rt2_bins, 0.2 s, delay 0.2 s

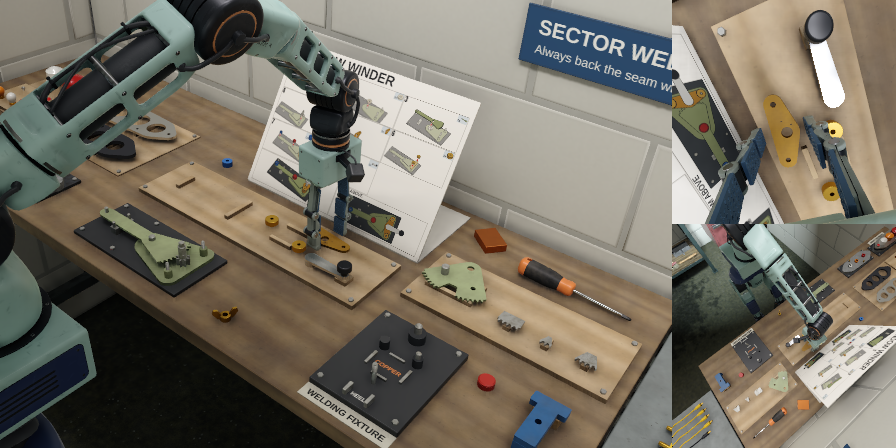R 622 -43 33, 0 0 -100, -100 9 0, 55. Base. Camera -213 -705 798, 65 50 -58, 63 -77 4

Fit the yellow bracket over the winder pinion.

0 127 129 128 128 128 126 202 128 128 128
